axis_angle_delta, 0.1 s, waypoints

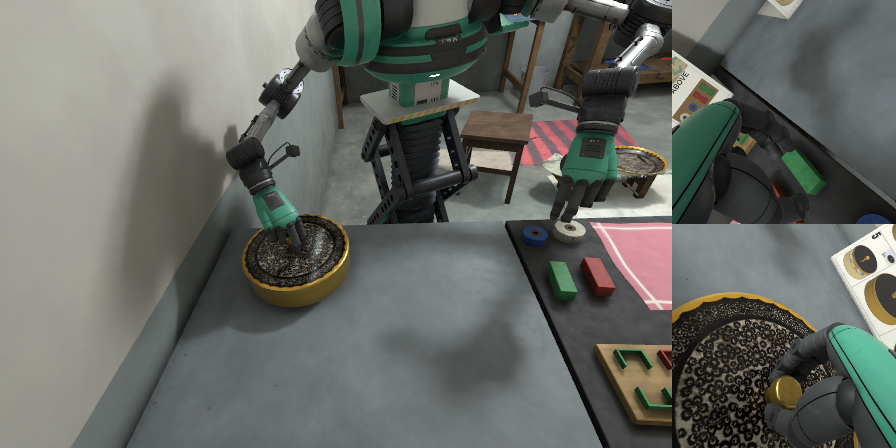R 259 -455 77, 1 0 -100, 95 31 1, 17, tips 16 32 123, 24 63 125, 6 64 125, -10 43 56, -22 42 51. L 463 50 153, -1 0 -100, -71 70 0, 40, tips 15 -19 125, 24 -74 126, 7 -75 125, -10 -40 66, -21 -39 60. Base. Camera 838 -465 586, -75 15 -64, 29 95 -12

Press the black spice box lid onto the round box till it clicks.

right position: 0.0 0.1 0.1; rotation: -0.37 0.88 -0.30 1.0; gripper: 2.1; thumb: 0.0 -0.2 0.0; index: 0.0 0.3 0.0; middle: 0.0 0.3 0.0; ring: 0.0 0.0 0.0; little: 0.1 -0.1 0.1
left position: 0.0 0.0 0.0; gripper: 4.1; thumb: 0.0 0.0 0.0; index: 0.0 -0.1 0.0; middle: 0.0 0.0 0.1; ring: 0.0 -0.1 -0.1; little: -0.1 0.0 0.0
base: 0.0 -0.1 0.0
